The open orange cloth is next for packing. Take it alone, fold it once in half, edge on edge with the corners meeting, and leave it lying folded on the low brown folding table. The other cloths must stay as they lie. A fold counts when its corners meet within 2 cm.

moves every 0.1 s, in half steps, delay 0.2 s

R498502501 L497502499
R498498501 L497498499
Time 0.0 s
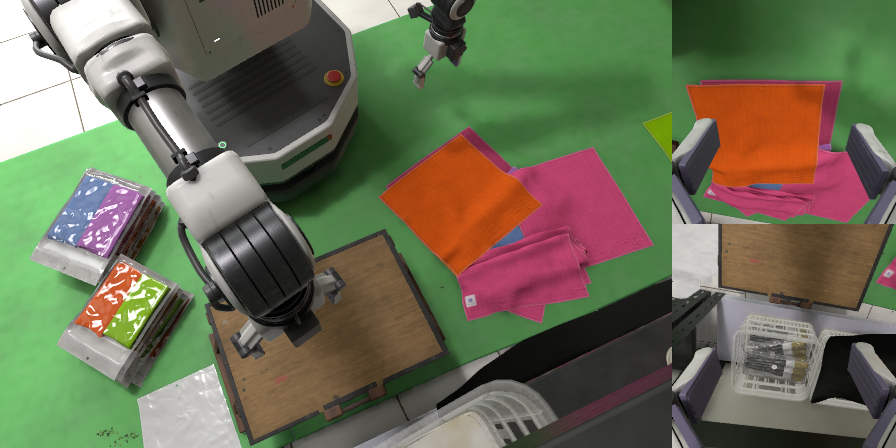C566 R480642283500600500582500557096e435586348 L550724441500600500582500557096e578602466

R498484501e501486497 L498486501e496476502
R499468503e501468497 L498468501e498460501
R499452503e501456497 L498454501e497446503
R498446501e501458497 L498446501e494440511
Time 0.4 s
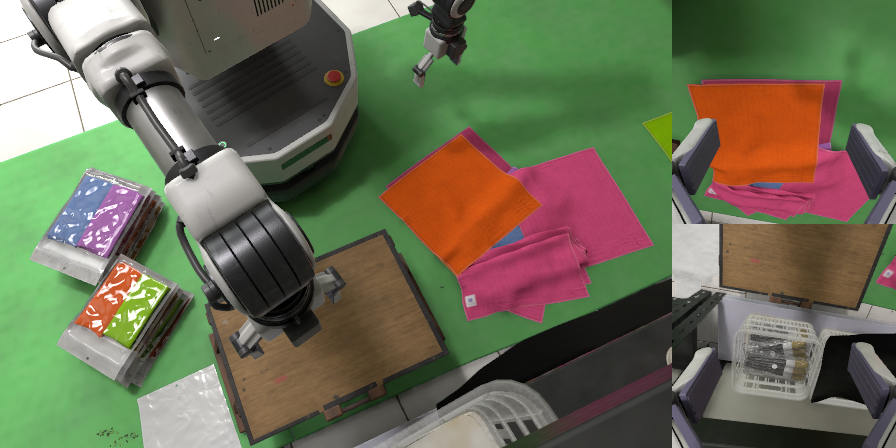C566 R480640283500600500582500557096e435586348 L550721441500600500582500557096e578601467

R498446501e501458497 L498446501e494440511
R496452502e501458497 L497452499e494444502
R496460502e501460497 L497460499e496450495
R498460501e501462497 L500460500e496450500
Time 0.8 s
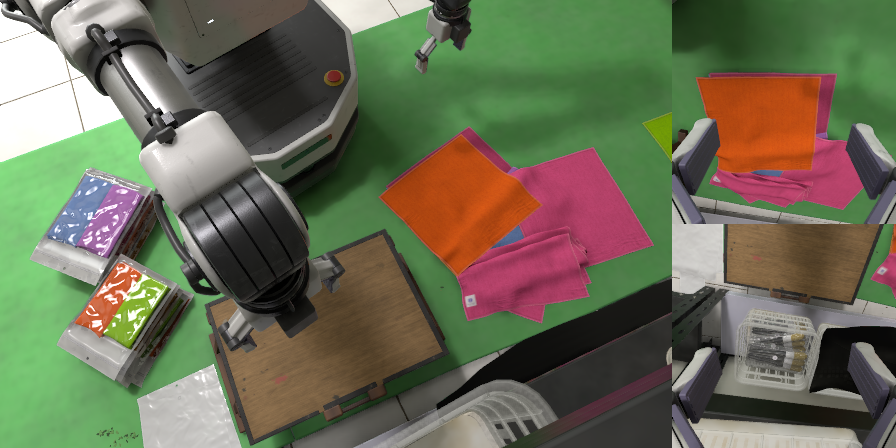C566 R480628283500600500582500557096e435576348 L550710442500600500582500557096e578590469

R498464501e503462497 L500464500e498454496
R498474501e503464497 L498476501e501462487
Le499478487
L497500499
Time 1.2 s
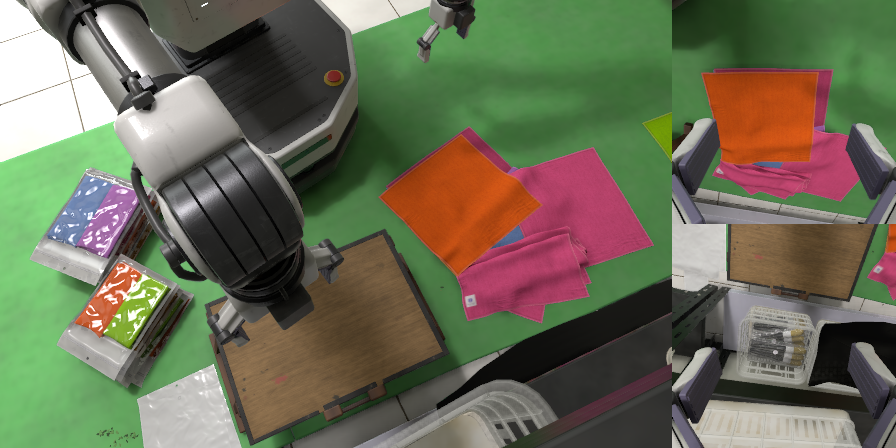C566 R480620283500600500582500557096e435566348 L550702441500600500582500557096e578581468

hold
hold
R497500503
hold
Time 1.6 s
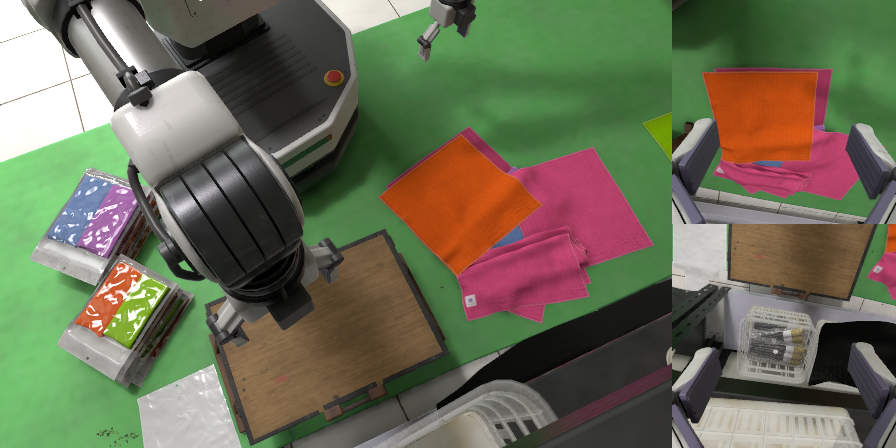C566 R480620283500600500582500557096e435564348 L550701441500600500582500557096e578579466

L505510496500496500500
L517524489502490499495
L528542478504484498500
L537554470504480498491
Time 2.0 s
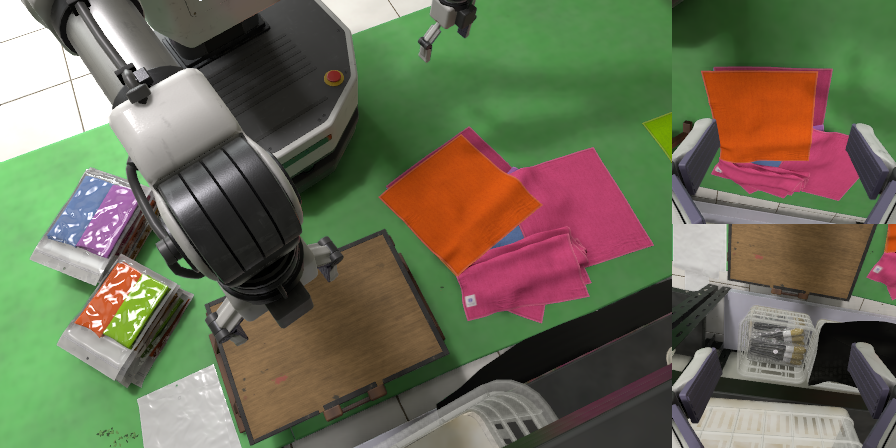C566 R480620283500600500582500557096e435563348 L551702441499600500581500558096e578580466

L541566462504476498500
L538574456502474499496
L532580450500474500500
L524582447498476501495
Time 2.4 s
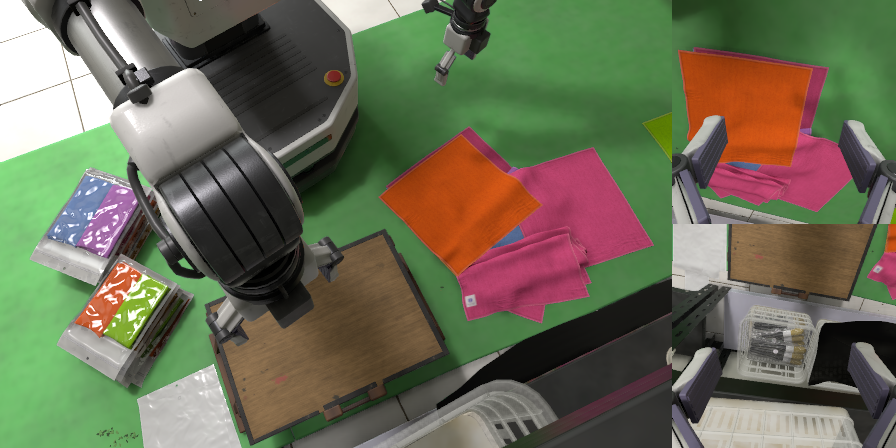C566 R480620283500600500582500557096e435563348 L559714434500600504571498570084e577585450

L512584445499478503500
L503586443498478505496
L489582442497478508500
L478580442497478508495
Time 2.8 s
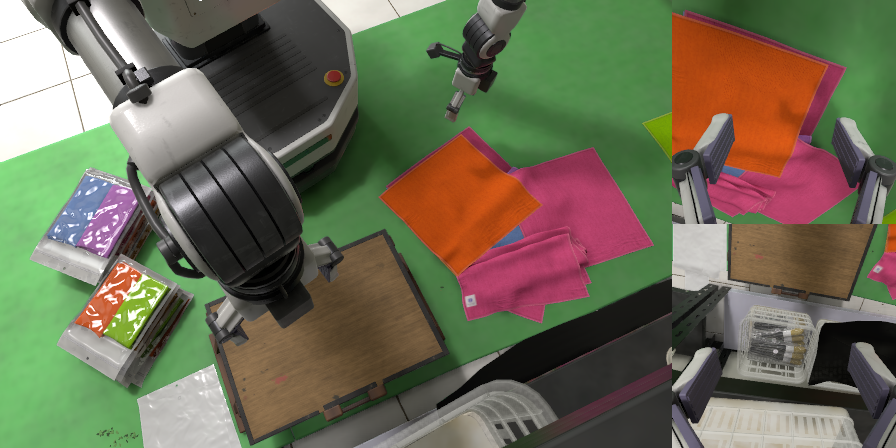C566 R480620283500600500582500557096e435563348 L563731423497600504559498581075e572598429

L468578444497480510500
L459576448496480512494
L451572449497478514500
L445570449499476513493
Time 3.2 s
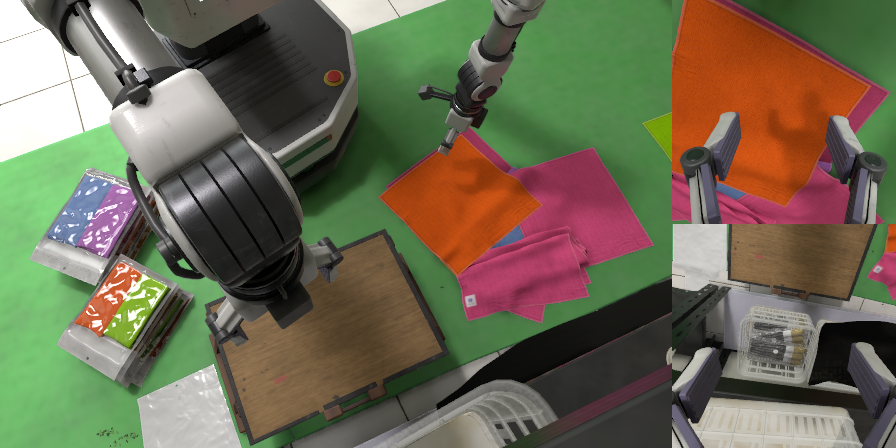C566 R480620283500600500582500557096e435563348 L557748411490599503546502589065e563615414

L437566452502474514500
L432562456502472516492
L430556461502470516500
L432550465504468516492
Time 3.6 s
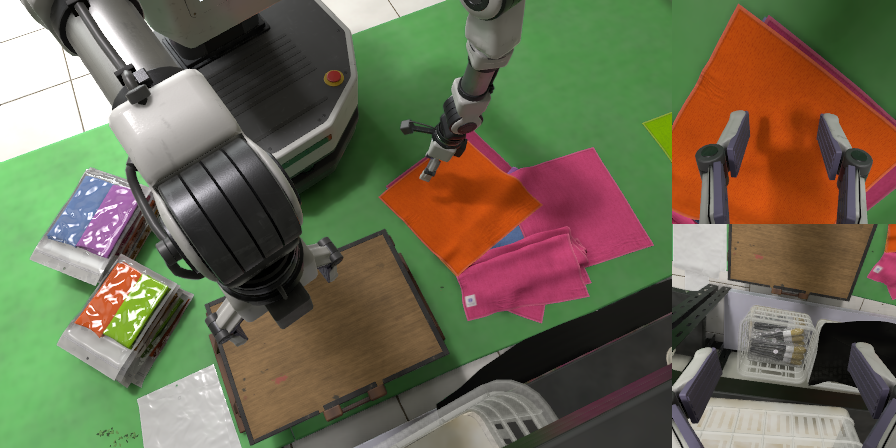C566 R480620283500600500582500557096e435563348 L545762402480598502529504596052e554630405

L443538471505470513500
L454528478505470511494
L471518486503474507500
L485510491503480503500
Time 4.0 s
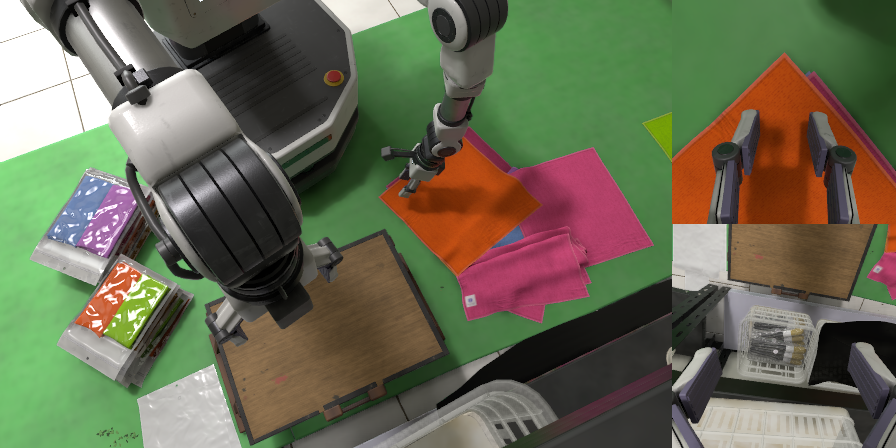C566 R480620283500600500582500557096e435563348 L531771395470595500508502600036e545642401

L494506496
L497502499500496500500
hold
hold
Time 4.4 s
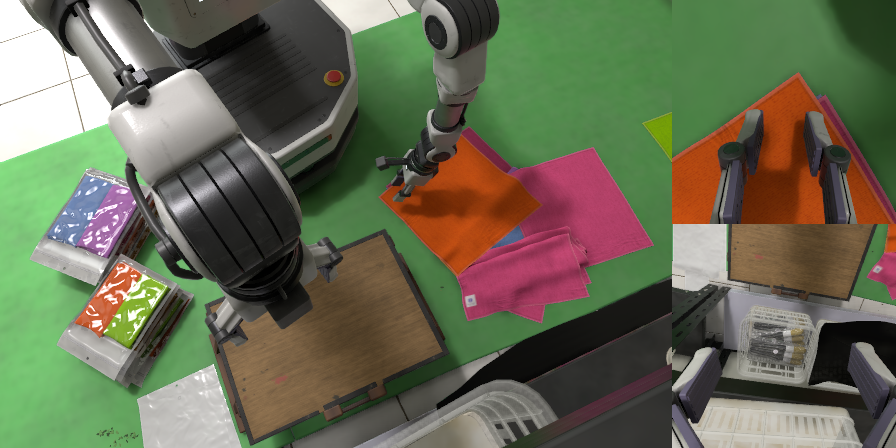C566 R480620283500600500582500557096e435563348 L528773393468595499496500600033e542645400

hold
R499502503
R505512507503500497500
R517532515509500494500
R530560527516500491500
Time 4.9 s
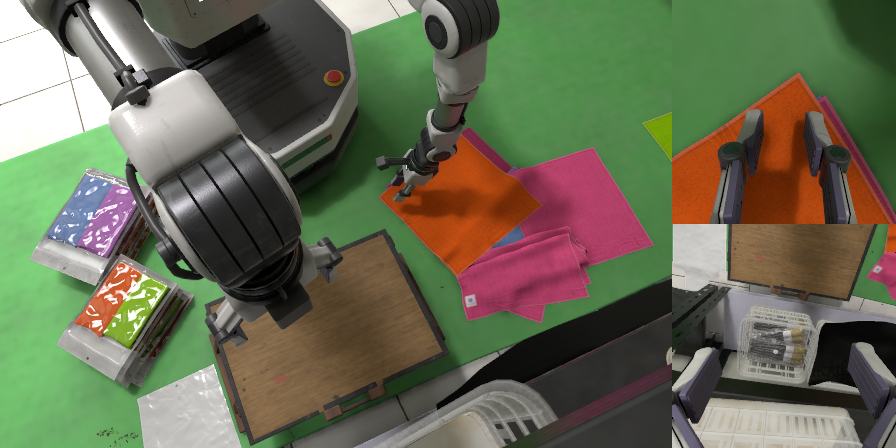C566 R480620283500600500582500557096e435563348 L528773393468595498496500600033e543645401

R544588540524500486500
R557610555533504480500 L500502500
R565626569540508475500
R570640582543514474500
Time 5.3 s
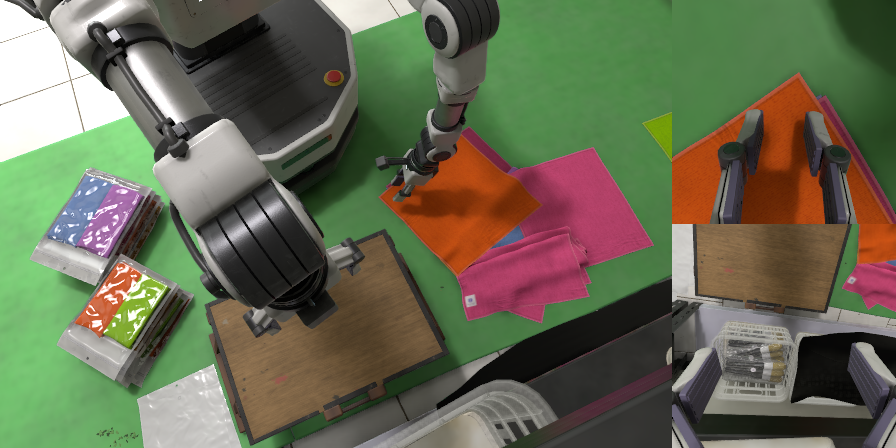C566 R487634289508599514582486556096e437567346 L528773393468595498496500600033e543645401

R570650592547522472500
R568654598551532473500
R560656599553544476500
R550658596552552483500
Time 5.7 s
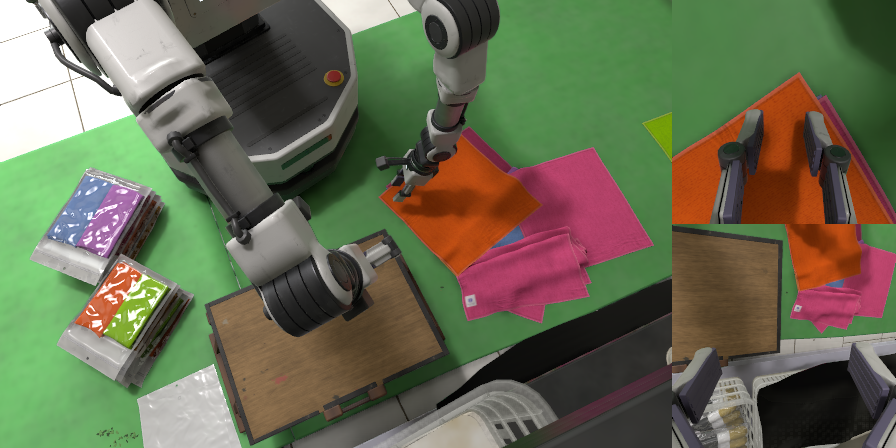C566 R502663306528587541582456536096e444580342 L528773393468595498496500600033e543645401

R535664592548560491500
R517664584543564500500
R496668580539568510500
R474668575534570521500
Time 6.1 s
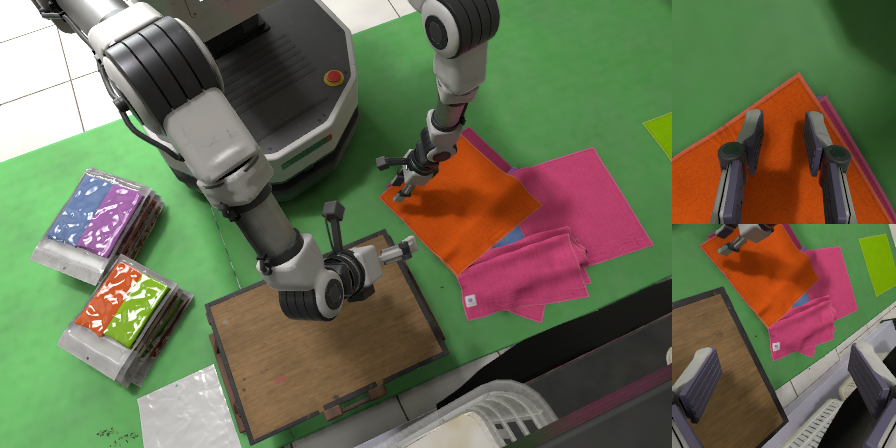C566 R512696326554566552582444487096e451598338 L528773393468595498496500600033e543645401

R452664573531568528500
R434652572527562534500
R423638570522554538500
R417622571518546540500
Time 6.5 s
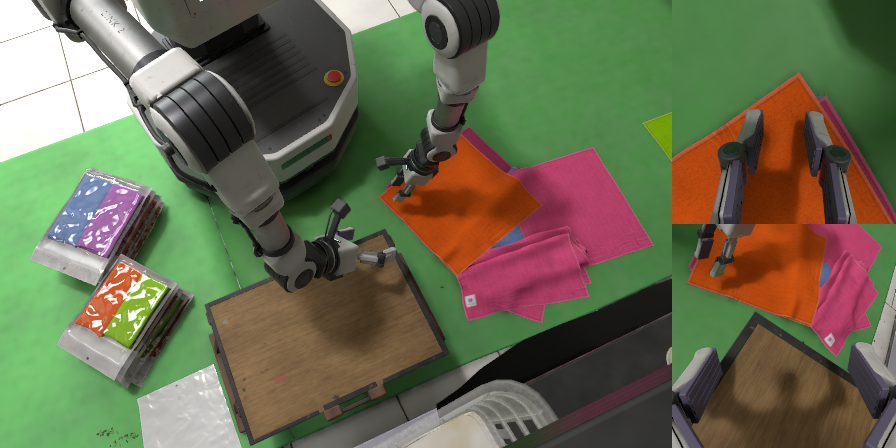C566 R506729341566564539570465438096e455618338 L528773393468595498496500600033e543645401

R417600566515536537500
R506504498502498499500
L500502500
R507502497
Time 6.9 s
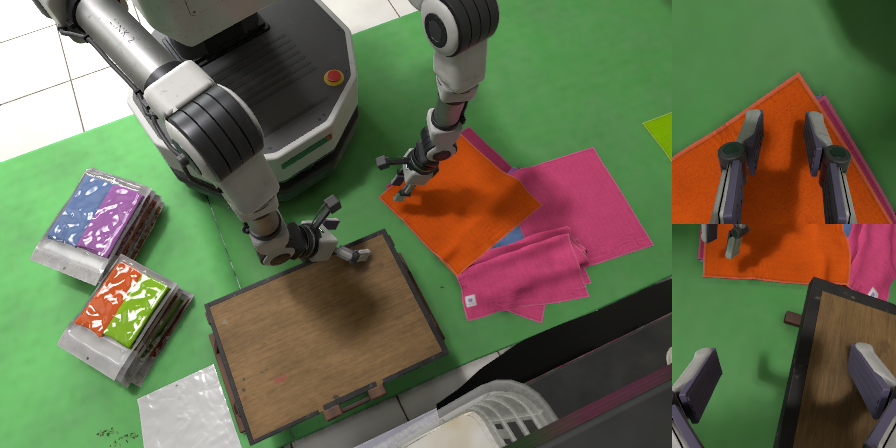C566 R497742348566570528559476423096e456627339 L528773394468595498496500600033e543645401

hold
L500502500
R501502502503500501496
R501492502 L498502501500498500500
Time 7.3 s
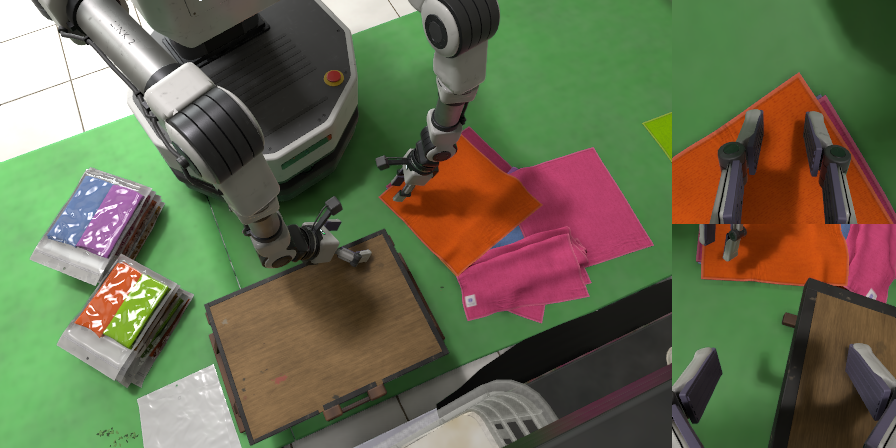C566 R498741348566569529559477422096e456627339 L528773393468595498496500600033e543645401

R499478503503498503486 L498502501500496500500
R501462502 L498502501500490500500
R495452504504498505483 L496504502500482500495
R483466511504500505500 L494508500499474503500
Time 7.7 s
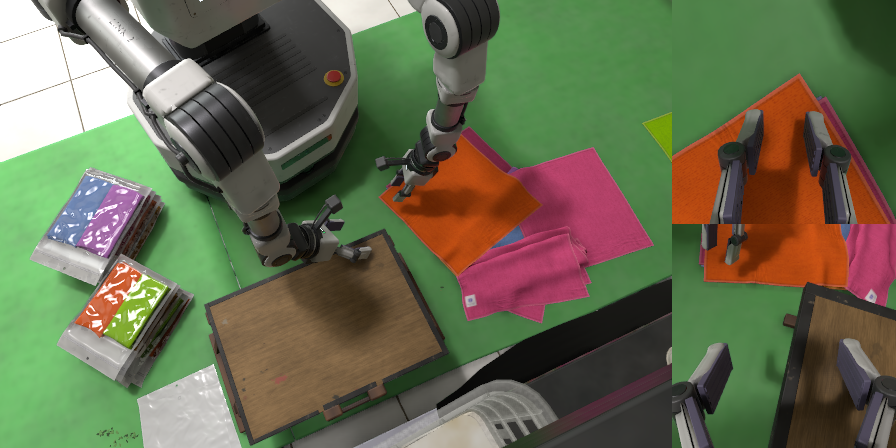C566 R498739348565570530559478422081e456625339 L528773393468595498494500600033e543645401

R471486518504504505482 L491512499499468503492
R460502525506508504500 L489514500499464503500
R454506530507510506482 L489516500499464503495
R448508536505512507500 L490518502497462503500
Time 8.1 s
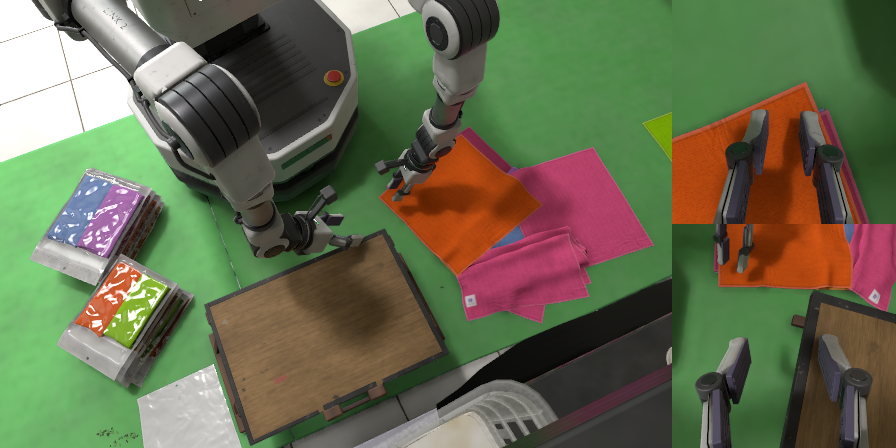C566 R494733351563571531558482421053e457617339 L527775393467594491474500597025e543646401

R445512540505512507491 L489520500497464503500
R445528544507514508500 L492522501499466503500
R450550546511516511500 L494526500498472501500
R459572543511516511500 L496526500498478501500
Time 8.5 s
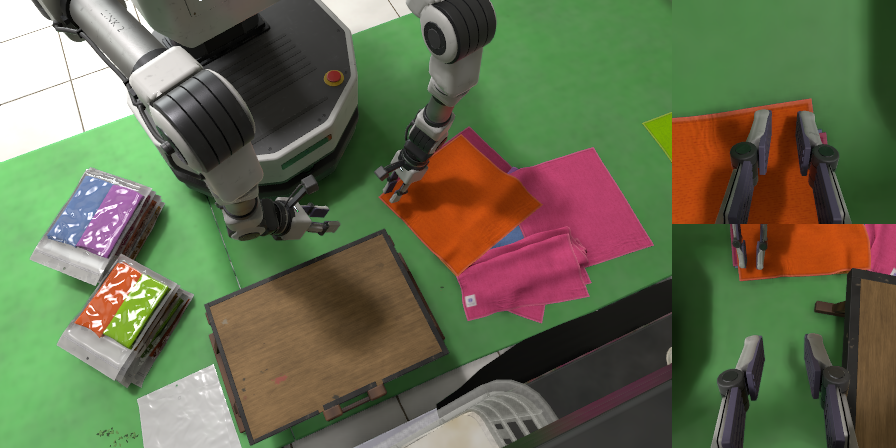C566 R483735358563572528552488415033e455618338 L524778393469593482450500587020e543650402

R471586534509512507500 L496522500498486501500
R479588524509510505500 L497516499498492501500
R484582515506508504500 L498512501500494500500
R490566508503504503500 L500510500
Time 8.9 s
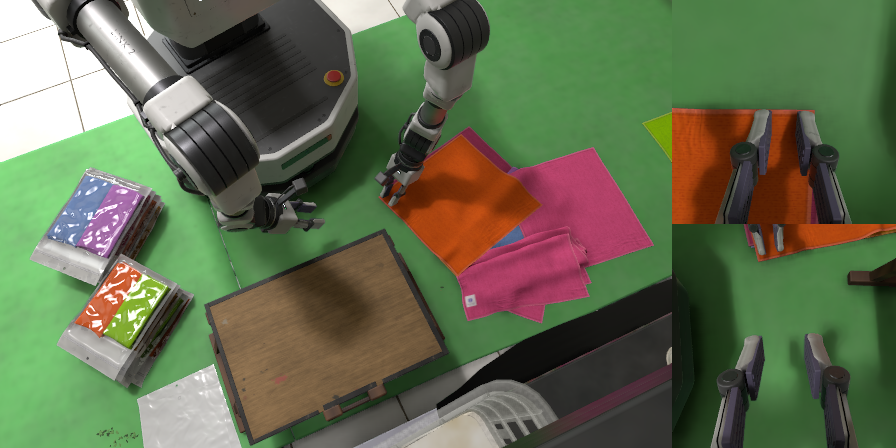C566 R475750366561574527543498410033e454632337 L523783394471593477438500579020e542655404

R495550504503504503500 L500508500
R499528503501502502500
hold
hold
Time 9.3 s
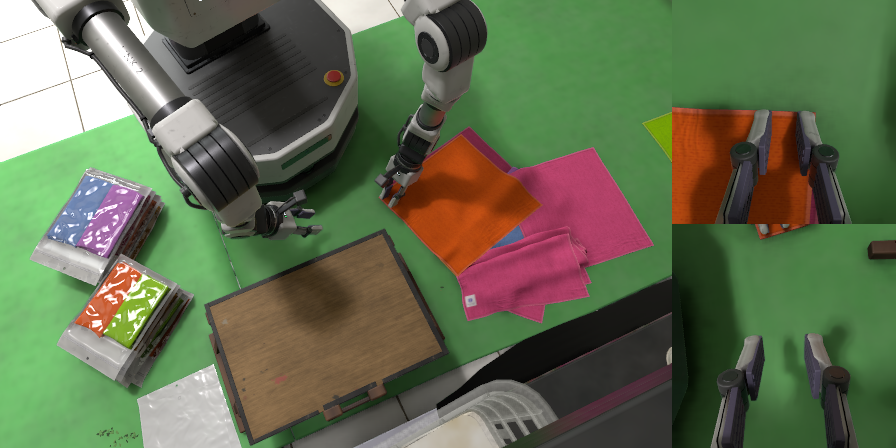C566 R474762368561574528540502408033e451646338 L523785394471593477437500577020e541657404

hold
L500502500
L500504500
hold
L500504500
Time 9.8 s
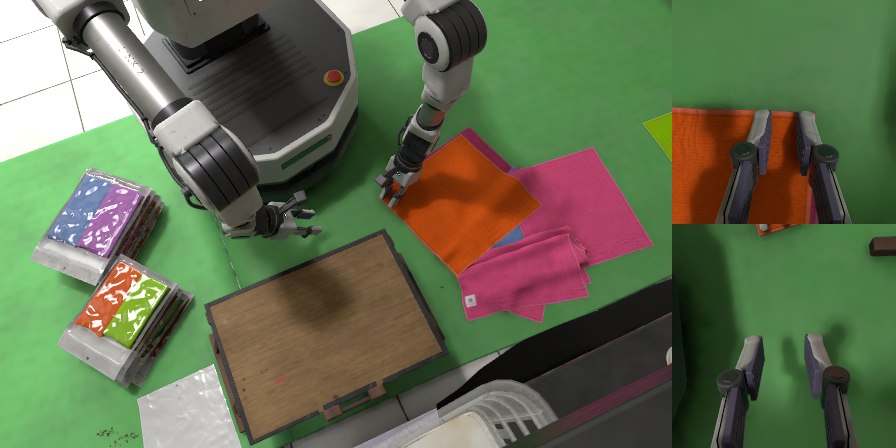C566 R474763368561574528540501408033e451647339 L523785394471593477437500577020e541657404

L500504500
hold
L497504499
L494504496
L487504490498498501500
L478504483498494501500
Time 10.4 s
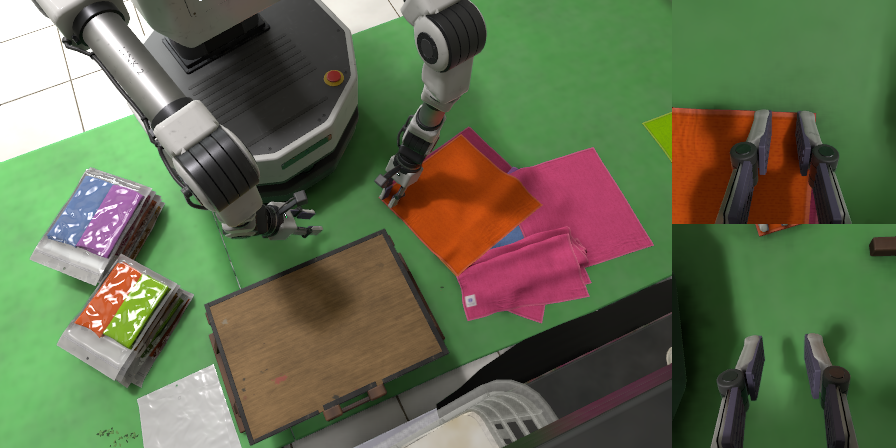C566 R474763368561575528540501408033e451647339 L523785393471593477437500577020e541657404

L469504476498492501500
L459504469499492503500
L455502464499490503500
L455502464498490501500
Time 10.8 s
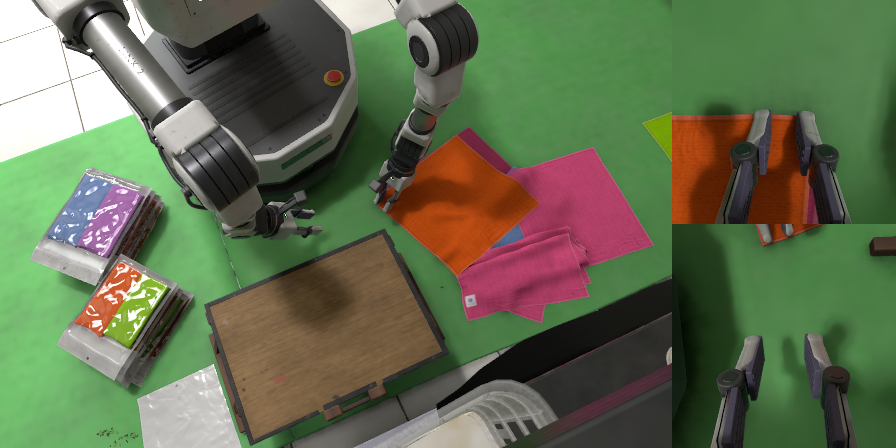C566 R474763368561575528540501408033e451647339 L518785390472593475434500575020e538658403

L456502466498490501500
L463502472498492501500
L471504477498494501500
L481504484498496501500
